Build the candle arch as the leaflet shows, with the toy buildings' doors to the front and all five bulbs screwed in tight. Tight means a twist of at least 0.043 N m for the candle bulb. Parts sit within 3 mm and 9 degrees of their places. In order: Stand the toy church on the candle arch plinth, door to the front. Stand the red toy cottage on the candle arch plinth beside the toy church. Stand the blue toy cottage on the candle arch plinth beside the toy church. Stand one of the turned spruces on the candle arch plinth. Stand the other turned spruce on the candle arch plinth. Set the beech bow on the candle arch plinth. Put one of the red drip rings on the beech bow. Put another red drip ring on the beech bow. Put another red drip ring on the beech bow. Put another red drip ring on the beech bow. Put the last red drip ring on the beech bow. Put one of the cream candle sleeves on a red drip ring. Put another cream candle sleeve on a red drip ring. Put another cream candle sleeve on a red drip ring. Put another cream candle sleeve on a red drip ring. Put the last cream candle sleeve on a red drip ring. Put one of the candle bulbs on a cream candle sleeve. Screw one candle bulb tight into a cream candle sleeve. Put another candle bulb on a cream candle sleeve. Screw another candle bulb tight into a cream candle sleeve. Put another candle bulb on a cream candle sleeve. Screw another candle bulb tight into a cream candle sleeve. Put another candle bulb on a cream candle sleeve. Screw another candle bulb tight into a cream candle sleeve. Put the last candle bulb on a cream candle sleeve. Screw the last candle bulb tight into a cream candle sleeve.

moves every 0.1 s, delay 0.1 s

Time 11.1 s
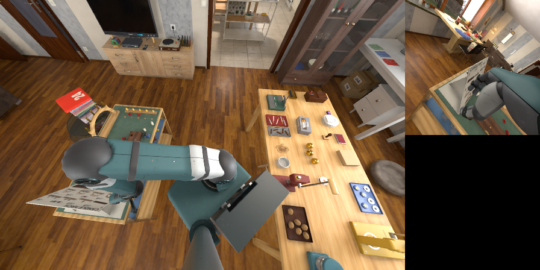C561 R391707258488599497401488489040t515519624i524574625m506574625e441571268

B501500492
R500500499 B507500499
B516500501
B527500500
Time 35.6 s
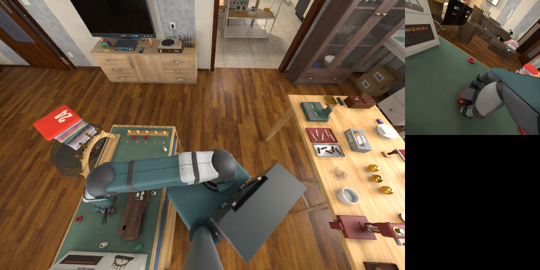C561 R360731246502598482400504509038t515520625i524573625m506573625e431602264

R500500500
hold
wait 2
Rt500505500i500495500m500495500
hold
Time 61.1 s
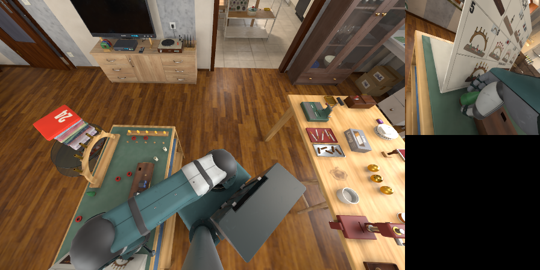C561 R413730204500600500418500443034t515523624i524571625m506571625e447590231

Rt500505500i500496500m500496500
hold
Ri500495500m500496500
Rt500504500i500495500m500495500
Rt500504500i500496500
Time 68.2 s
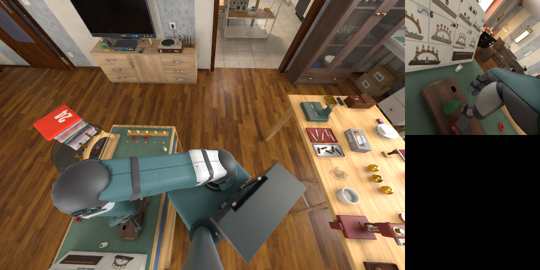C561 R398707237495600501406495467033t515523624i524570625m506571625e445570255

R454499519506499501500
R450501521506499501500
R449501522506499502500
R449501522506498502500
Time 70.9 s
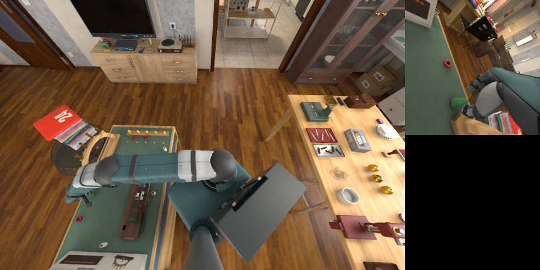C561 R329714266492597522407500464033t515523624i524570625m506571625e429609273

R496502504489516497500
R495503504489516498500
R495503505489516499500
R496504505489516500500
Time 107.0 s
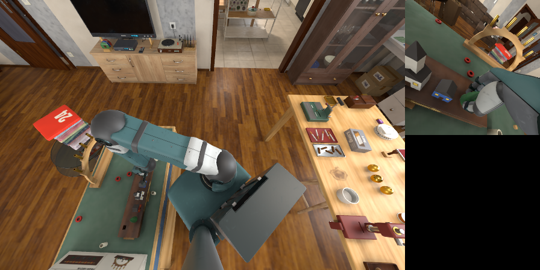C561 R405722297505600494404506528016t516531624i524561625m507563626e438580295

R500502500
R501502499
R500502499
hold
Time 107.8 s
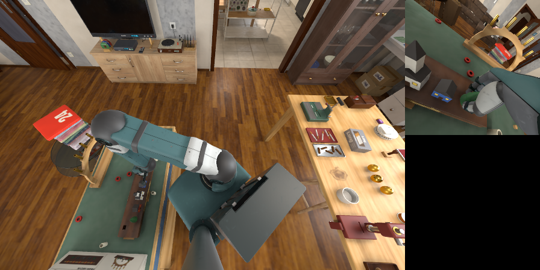C561 R405722298505600494404506528016t516530624i524561625m507562626e438580295

Rt500506498i499498499m499494497
R501501500t500507498i499497499
Rt500508498m499493497
R500502499t500509498i500496499
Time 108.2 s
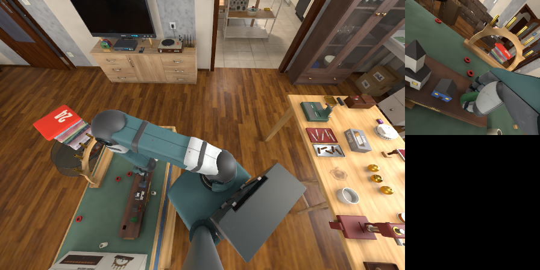C561 R405722298505600494404506528017t516530624i523561625m506562625e438580295

hold
R501503500m500493497
hold
R501502500t500510497
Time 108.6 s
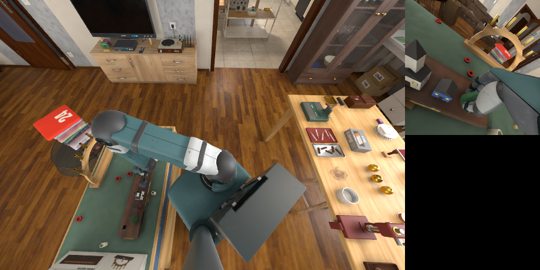C561 R405722298504600494404506528016t516530624i524561625m506562625e438580295

hold
R500502500
hold
hold
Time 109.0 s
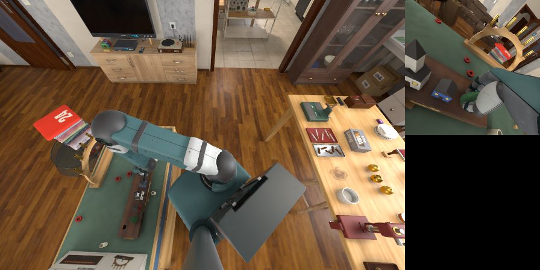C561 R405722298505600494404506528016t516530624i524561625m507562625e438580295

hold
hold
R501501500
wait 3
R502501499
R502500498
R502500499
R502499498
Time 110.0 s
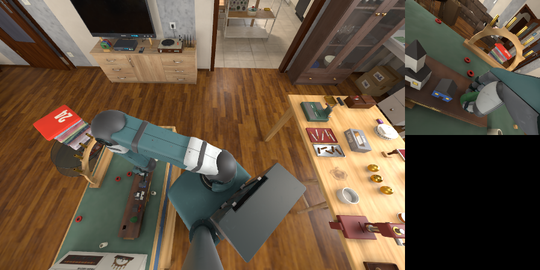C561 R406722297504600494404506528016t516531624i524561625m507563625e438580295

R501498499
R500500499
R500501500
R500502499
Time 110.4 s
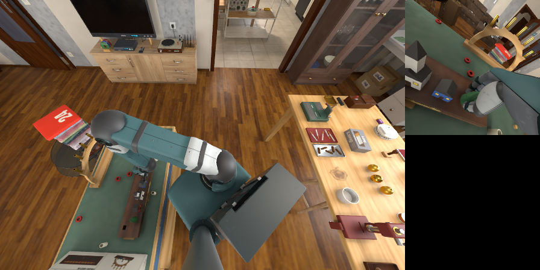C561 R406722297505600494404506528016t515531624i524561625m507563625e438580295

R500503500
R501503499
R501502499
R501500498
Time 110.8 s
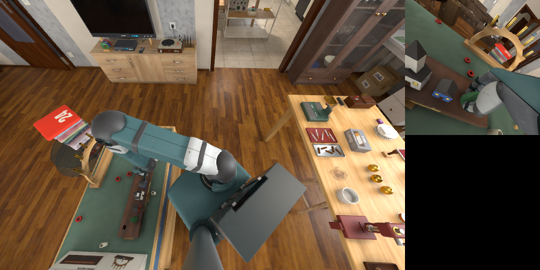C561 R405722297504600494404506528016t515531624i524561625m507563625e438580295

R500500498
hold
R500499499
hold
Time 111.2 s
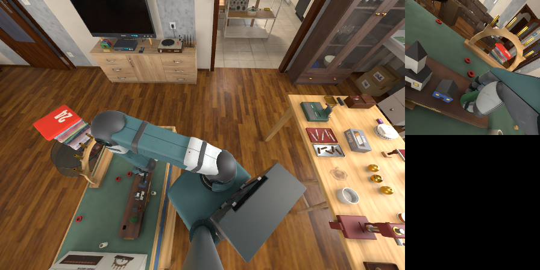C561 R405722297505600494404506528016t515531624i524561625m507563625e438580294

R500500499
R500501500
R500502500
R500503499
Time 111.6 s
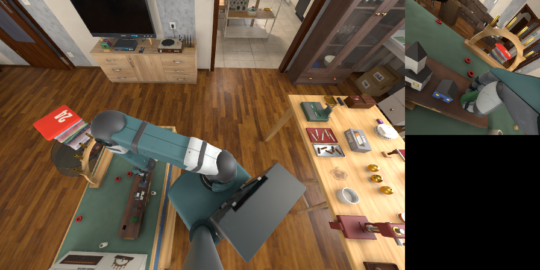C561 R405722297505600494404506528016t515531624i524561625m507563625e438580294

hold
R500502500
R499500501
hold
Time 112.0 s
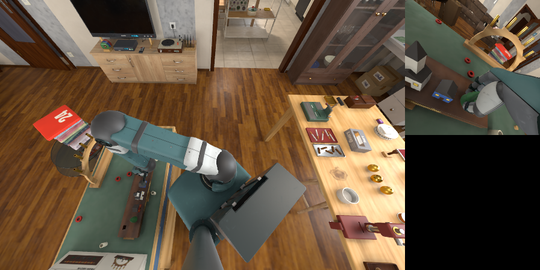C561 R405722297505600494404506528016t515530624i524560625m507562625e438580295

hold
R500499501
R499500502
hold
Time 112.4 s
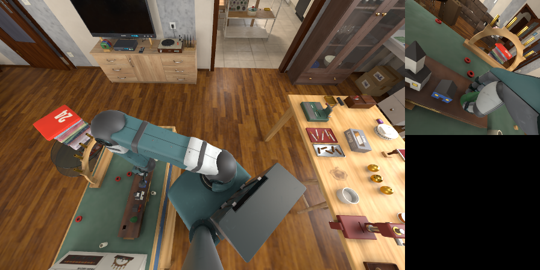C561 R405722298505600494404506528016t515530624i524561625m507562625e438580295

R500501501
R500502500
hold
R500503500
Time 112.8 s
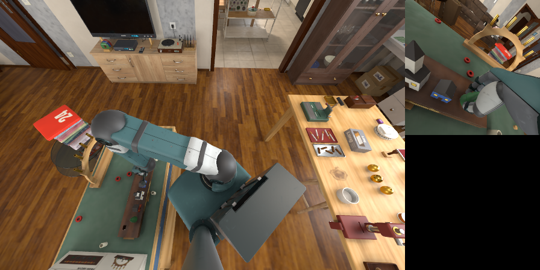C561 R405722298505600494404506528016t515530624i524560625m507562625e438580295

hold
R500502500
hold
hold
R501501499t501510498i499496499m500495499
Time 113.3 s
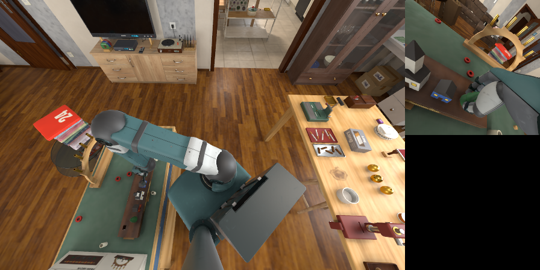C561 R405722298505600494404506528016t515530624i524560625m507562625e438580295

hold
R500501500
R501500502
R502500501
hold
R502499500500500500500t501509498i499496499
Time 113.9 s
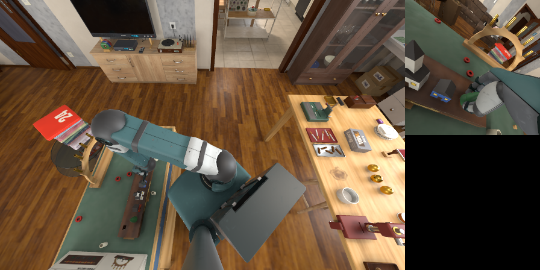C561 R405722298505600494404506528016t515530624i524560625m507562625e438580295

Rt501510497m499494497
R502501500
R500502500
R500502500t500509498i499495498
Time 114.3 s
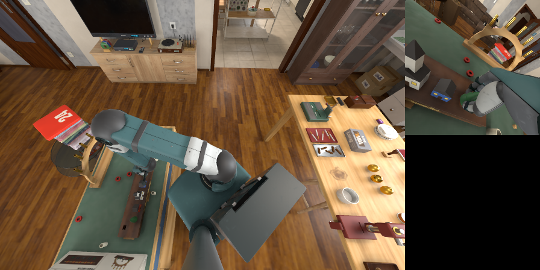C561 R406722298504600494404506528016t516531624i524561625m506562625e438580295

R500503500
hold
R500503500
R501502500
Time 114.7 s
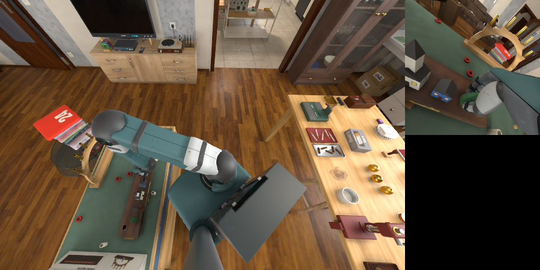C561 R405722298504600494404506528016t516530624i523560625m506561625e438580295

R503501500
hold
R502500500
R503499499
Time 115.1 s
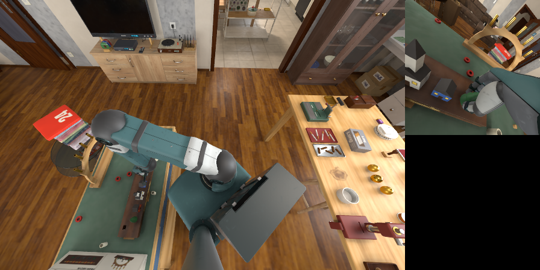C561 R406722298504600494404506528016t516530624i524561625m506562625e438580295

R502500499
R500501499
R500502499
hold
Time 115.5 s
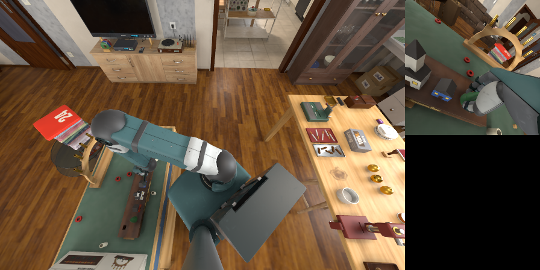C561 R406722298504600494404506528016t516531624i524561625m506563625e438580295

R501503499
R502502499
R503500498
R502500497
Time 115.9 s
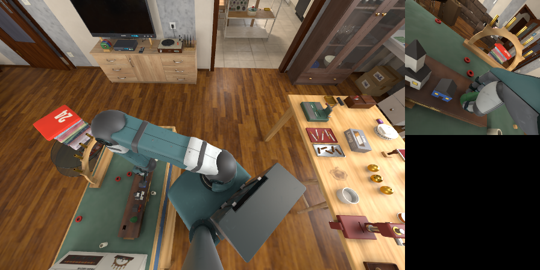C561 R405722298504600494404506528016t516531624i524561625m506562625e438580295

R500501498
R500502499
hold
R501503499
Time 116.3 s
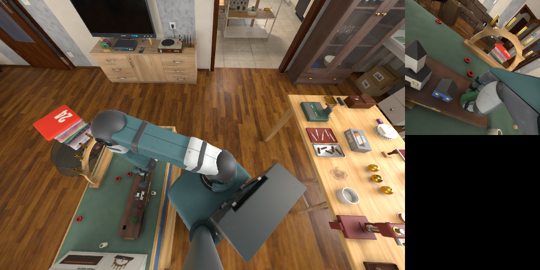C561 R405722298504600494404506528016t515531624i524561625m506563625e438580295

hold
R501502499
R501500498
hold
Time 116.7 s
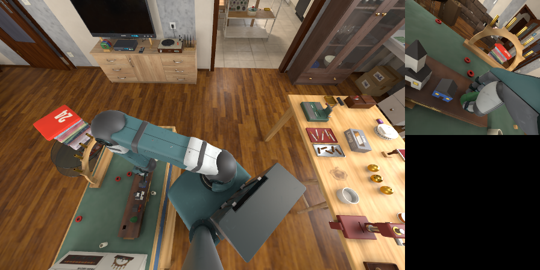C561 R405722297504600494404506528016t515531624i524561625m506563625e438580295

R500501499
R500502499
R501503499
hold
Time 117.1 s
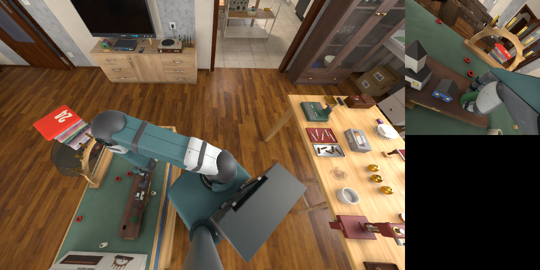C561 R405722297504600494404506528016t515531624i524561625m506563625e438580295

R501502498
R500501498t500510497m500494499
hold
hold
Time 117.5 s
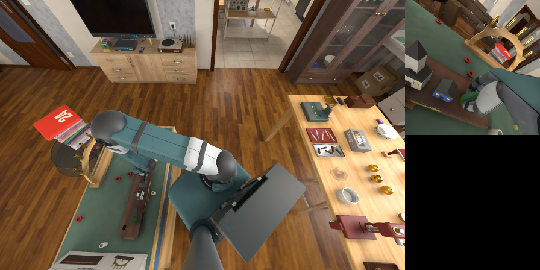C561 R405722297504600494404506528016t515531624i524561625m506563625e438580294

hold
R500502499
hold
R500500498
hold
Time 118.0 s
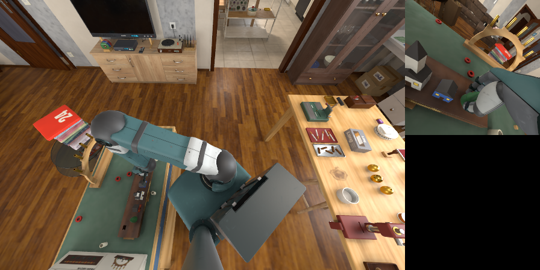C561 R405722297504600494404506528016t514531624i524561625m506563626e438580295

R500501499500500500500
hold
R500502499
Rt502509498m500493497
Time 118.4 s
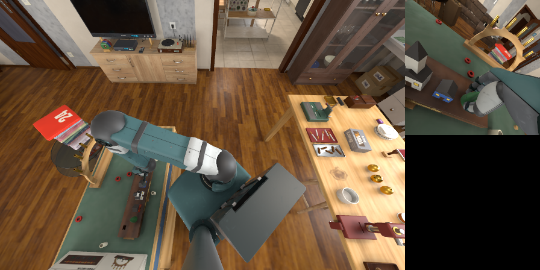C561 R405722297504600494404506528016t514531624i524561625m506563626e438580294

hold
R499501498
R499500499
R500501499
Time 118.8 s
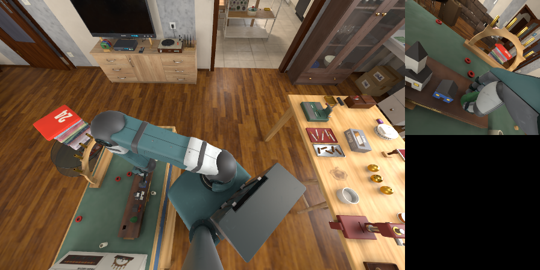C561 R405722297504600494404506527016t514530624i523560625m506562625e438580294

Rt503511497i499497499
R500502499
hold
R500503499
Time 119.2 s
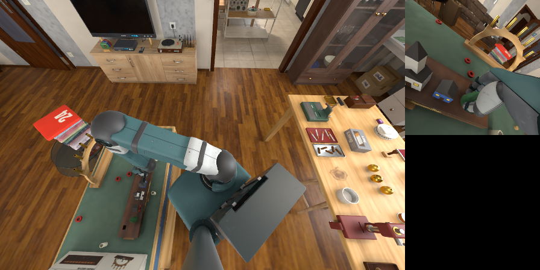C561 R405722297504600494404506528016t514530624i523560625m506562625e438580294

R499502499
R499501500
hold
hold
hold
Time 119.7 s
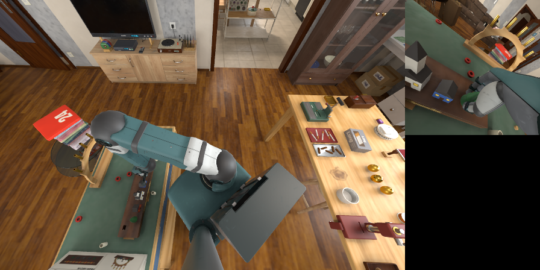C561 R405722297504600494404506528016t514530624i523560625m506562625e438580294

R500501500
R499501500
R498500501
R497500501
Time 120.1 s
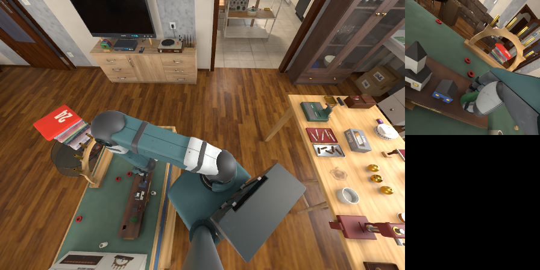C561 R405722297505600494404506528016t515530624i523560625m506562625e438580294

R497499501
R498498502
R500500501
hold
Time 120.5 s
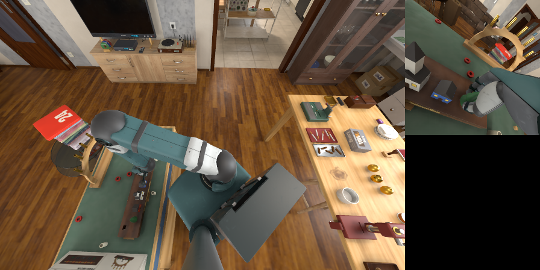C561 R405722298505600494404506528016t516530624i523560625m506561625e438580295

R500501500
R500502500
R500503500
R499502501
R499501501
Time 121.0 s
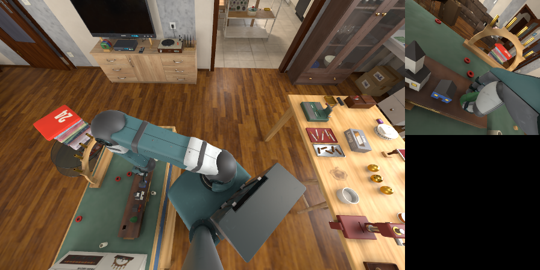C561 R404722298504600494404506528016t516530624i523560625m506561625e438580295

R500500502
R500500501
R500501500t500511497m500496498
R500502500
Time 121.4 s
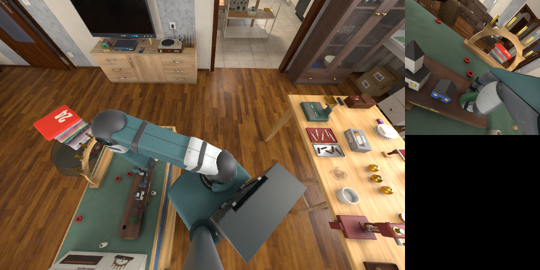C561 R405722298505600494404506528016t516530624i523560625m506561625e438580295

hold
R500503500
R500502501
R501501502
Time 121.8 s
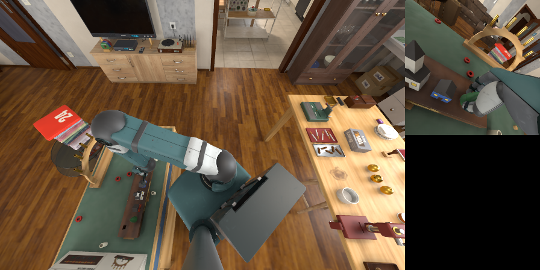C561 R405722298504600494404506528016t516530624i523560625m506561625e438580295

hold
R500501501
Rt499511497
R500501501500500500500
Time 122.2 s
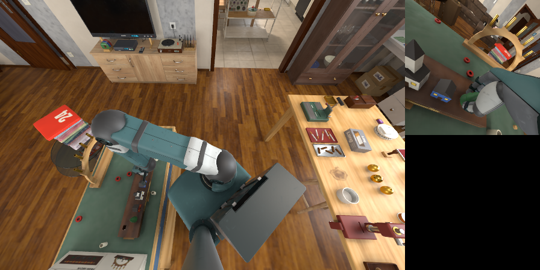C561 R405722298504600494404506528016t516530624i523560625m506562625e438580295

hold
R501501500
R501501498
R502502498
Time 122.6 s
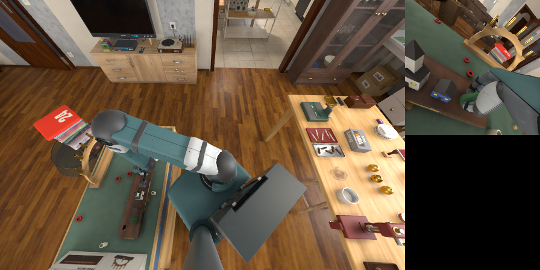C561 R405722298504600494404506528016t515530624i523561625m506562625e438580295

hold
hold
hold
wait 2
R500500500500500500500
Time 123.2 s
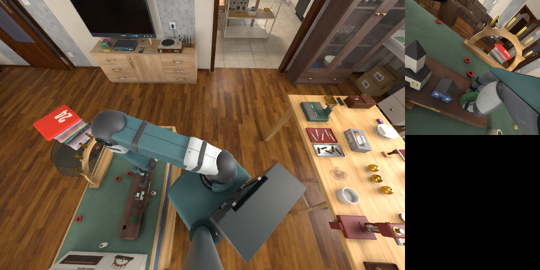C561 R405722298504600494404505528016t515531624i523561625m506563625e438580295

hold
hold
hold
Rt500506498i500498499m500496499
R501501500t500501500i500499500m500499500
